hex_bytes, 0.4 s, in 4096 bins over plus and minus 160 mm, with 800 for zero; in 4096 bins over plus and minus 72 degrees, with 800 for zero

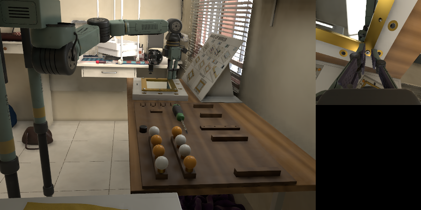R 81 310 1352, 1 100 0, -40 0 92, 13. Base. Camera 366, 2 33 94, 100 -5 0

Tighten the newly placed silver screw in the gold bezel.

80C7F87F57FC7FD24EE3D800800800
